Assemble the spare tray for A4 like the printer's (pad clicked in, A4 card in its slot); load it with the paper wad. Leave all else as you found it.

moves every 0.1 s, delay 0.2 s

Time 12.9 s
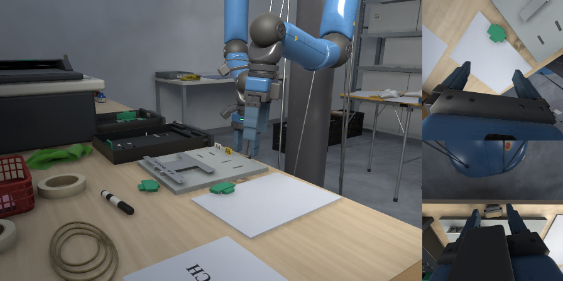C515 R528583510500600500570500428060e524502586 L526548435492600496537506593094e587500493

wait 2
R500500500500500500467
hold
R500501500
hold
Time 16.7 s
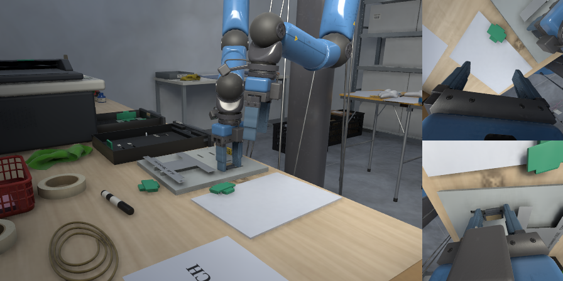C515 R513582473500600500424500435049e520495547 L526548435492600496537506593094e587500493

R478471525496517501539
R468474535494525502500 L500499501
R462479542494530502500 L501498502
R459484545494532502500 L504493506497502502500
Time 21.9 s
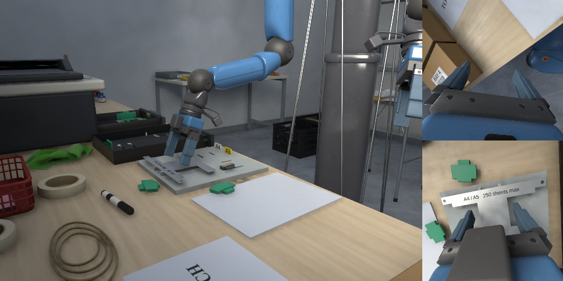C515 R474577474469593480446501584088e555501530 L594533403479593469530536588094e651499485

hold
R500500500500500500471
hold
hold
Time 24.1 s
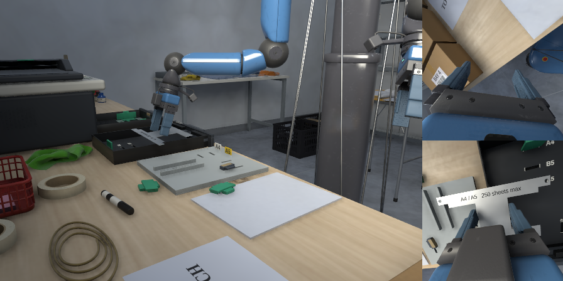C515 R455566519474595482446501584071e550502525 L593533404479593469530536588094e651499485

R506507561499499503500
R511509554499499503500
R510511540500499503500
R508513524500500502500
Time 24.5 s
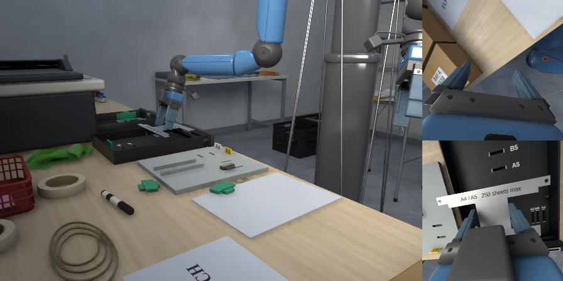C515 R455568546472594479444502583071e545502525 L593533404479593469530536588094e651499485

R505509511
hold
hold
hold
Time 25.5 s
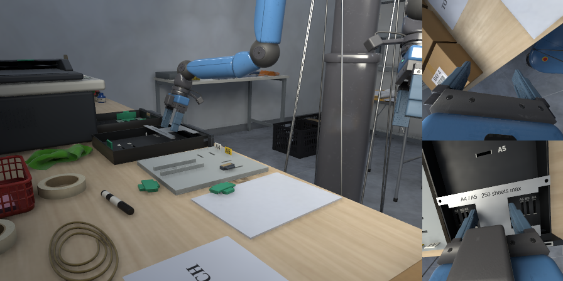C515 R458573555469593478444501583071e543502527 L593533404479593469530536588094e651499485

R500513501
R500510500
R500507500
R500507500
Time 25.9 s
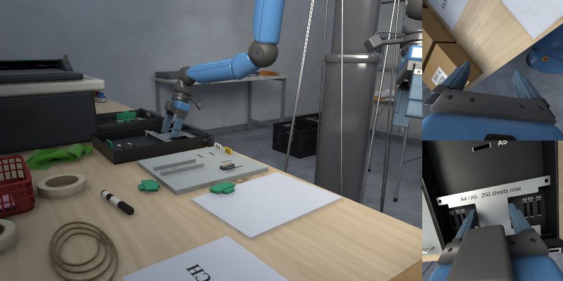C515 R458579555469593478444501583071e542501528 L593533404479593469530536588094e651499485

R500508500
R500506500
hold
R500500500500500499500
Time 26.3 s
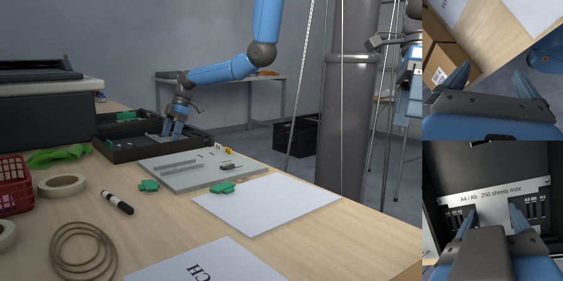C515 R458582555469593479444501583071e541501528 L594533404479593469530536588094e651499485

hold
hold
R500500500500500500513
hold
hold
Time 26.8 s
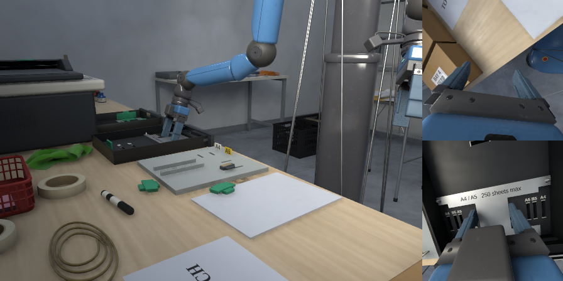C515 R458582555470593479444501583071e541501528 L594533404479593469530536588094e651499485

hold
hold
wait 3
R500489500
R501478499499501499500
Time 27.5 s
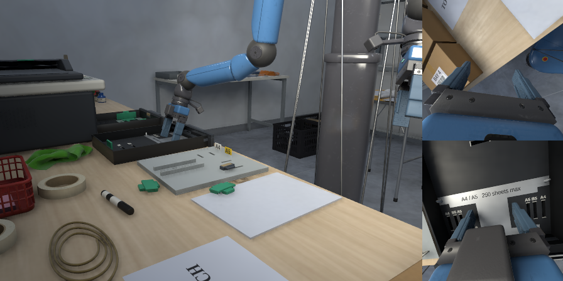C515 R458582555470593479444501583084e541501528 L594533404479593469530536588094e651499485

R506476492499504496500
R512480483499507491474
R522484468498513484500
R531488455496520477500
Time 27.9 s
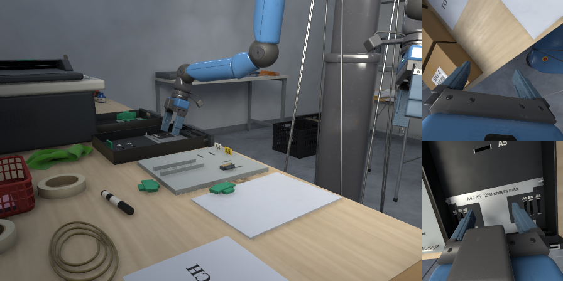C515 R459575554472594479447503585084e543502527 L593533404479593469530536588094e651499485

R536492448496523473500
R539495444495524470500
R540497441495525469500
R540498441495525470500
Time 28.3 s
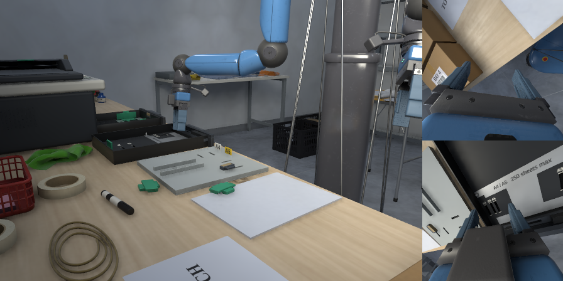C515 R472569536497598480475519595061e549502524 L594533404479593469530536588094e651499485

R540499440495526470500
R539499439495526469500
R538500439494526469500
R536502440494525470500
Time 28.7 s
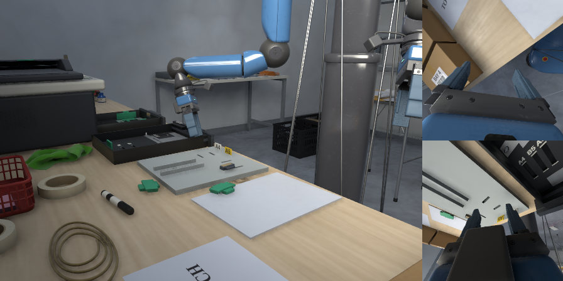C515 R492568507533588467529524593058e550502525 L593533404479593469530536588094e651499485

R534505443495523472500
R529507450495521475500
R521509463496516482500
R512511477497511489500
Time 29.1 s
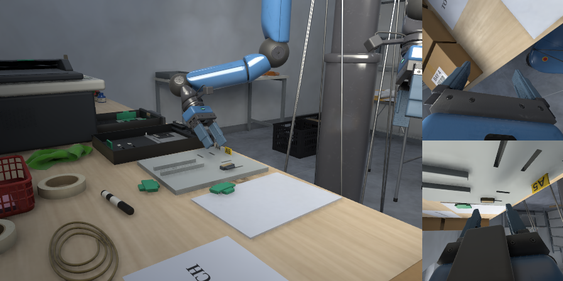C515 R506569485551569449563510577058e550502525 L594533404479593469530536588094e651499485

R505507489498506495500
hold
hold
hold
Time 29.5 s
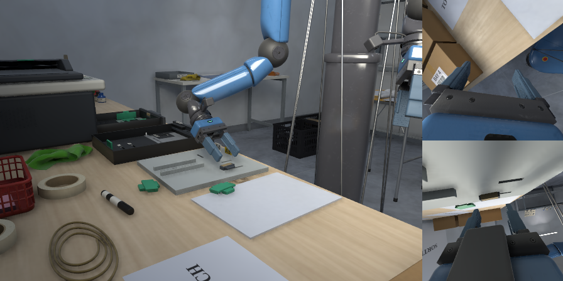C515 R512573474553557438576499565058e550502525 L593533404479593469530536588094e651499485

hold
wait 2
R500508500
R500515499
R500515499
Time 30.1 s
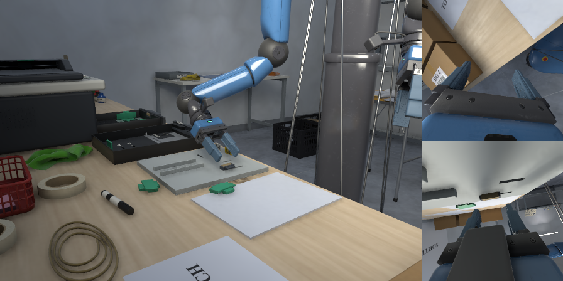C515 R512575474553557437577500564058e549502525 L594533404479593469530536588094e651499485

R499511500
R499506501501500500500
hold
hold
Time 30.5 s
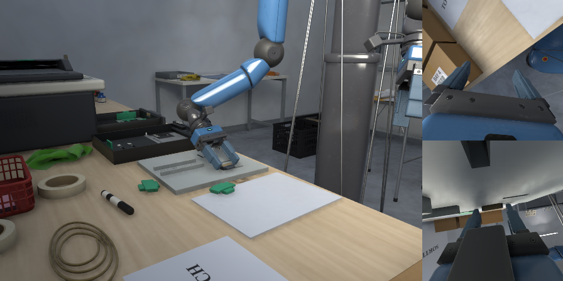C515 R512580473553557437577500564058e546502524 L593533404479593469530536588094e651499485

R501500500500500500469
hold
hold
hold
R500500500
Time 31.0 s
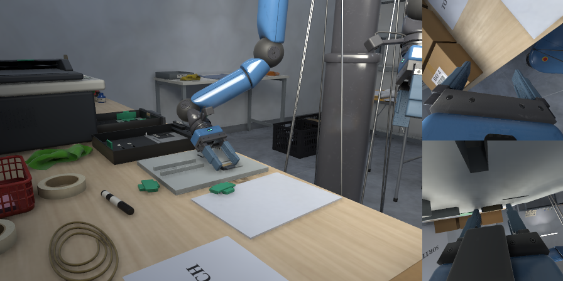C515 R512580473553557438577499564050e546502524 L594533404479593469530536588094e651499485

hold
hold
hold
R498489503502501500500
R496479509505504499500
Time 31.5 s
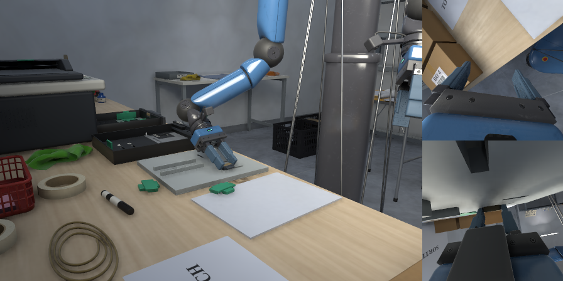C515 R512580473553557438577499564039e546502524 L594533404479593469530536588094e651499485

R490477523513510498500
R483478538521515497500
R477482550527520496500
R475488557531523495500
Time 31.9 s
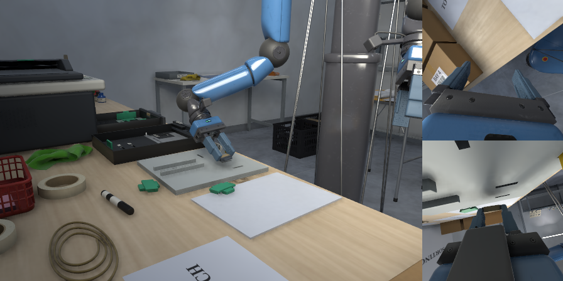C515 R510573478549563440581492558039e552502525 L593533404479593469530536588094e651499485

R474492560532524495500
R474494561533524495500
R474496561534524495500
R475498562534524495500
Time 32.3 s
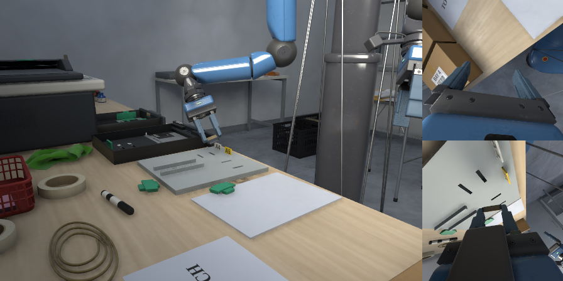C515 R498566505535585461594467513039e555501524 L594533404479593469530536588094e651499485

R475499563533524495500
R476500563533524495500
R477501562534524495500
R477502561533523496500
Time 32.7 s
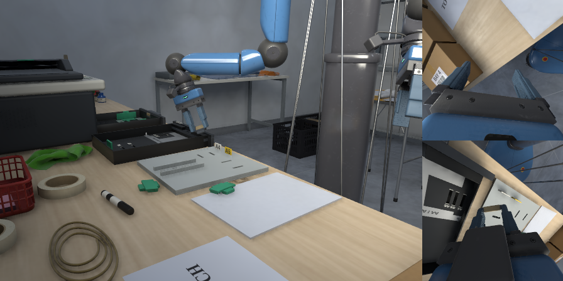C515 R487566532534594493586466462039e544502525 L594533404479593469530536588094e651499485

R479504557531521496500
R482506550527519496500
R486508535520513498500
R491509522513508499500
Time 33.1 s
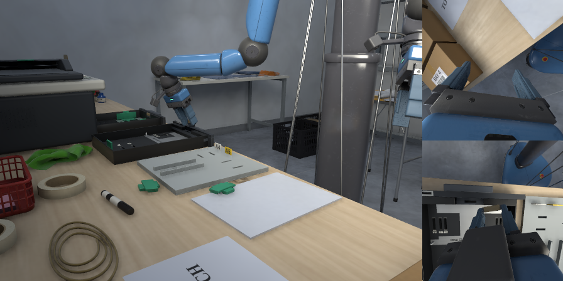C515 R479567555542589520568485428039e531500528 L593533404479593469530536588094e651499485

R496506510
R499501503502501500500
hold
hold
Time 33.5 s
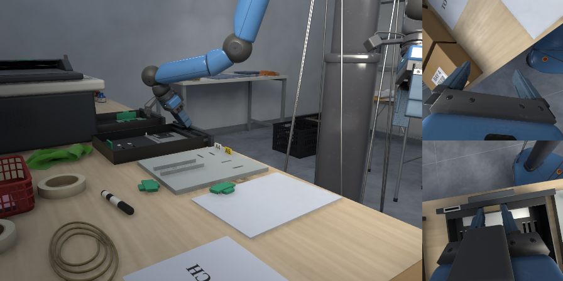C515 R474570566547582532556500417040e521498530 L593533404479593469530536588094e651499485

hold
hold
hold
R500509500
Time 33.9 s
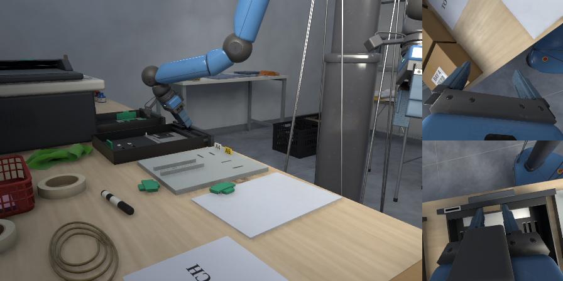C515 R475570566548582532556500417042e521498530 L594533404479593469530536588094e651499485

R500516501
R500512501
R499506500
R500505500
